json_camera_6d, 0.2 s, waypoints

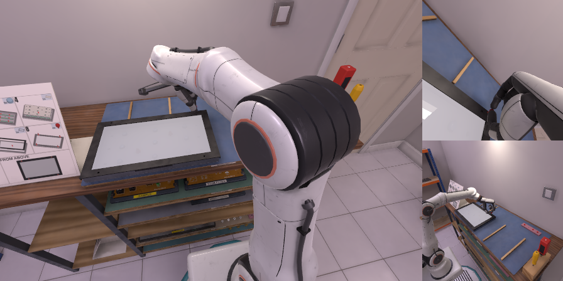R -63 -140 780, 34 61 72, -6 -75 66, 0, tips 24 53 154, 26 80 157, 9 63 92, -14 60 81, -31 59 74. Base. Head -11 46. Camera 538, 0 -70 -72
{"arm": {"position": [-0.063, -0.140, 0.780], "rotation": [-0.939, 0.267, 0.216, -0.060, -0.747, 0.662], "gripper": 0.000, "thumb": [0.024, 0.053, 0.154], "index": [0.026, 0.080, 0.157], "middle": [0.009, 0.063, 0.092], "ring": [-0.014, 0.060, 0.081], "little": [-0.031, 0.059, 0.074]}, "base": [0.000, 0.000, 0.000], "head": [-0.200, 0.801]}

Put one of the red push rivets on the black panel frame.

{"arm": {"position": [-0.066, -0.136, 0.786], "rotation": [-0.940, 0.266, 0.214, -0.060, -0.746, 0.663], "gripper": 0.000, "thumb": [0.025, 0.055, 0.153], "index": [0.026, 0.077, 0.156], "middle": [0.009, 0.063, 0.095], "ring": [-0.014, 0.059, 0.084], "little": [-0.030, 0.058, 0.077]}, "base": [0.000, 0.000, 0.000], "head": [-0.199, 0.800]}
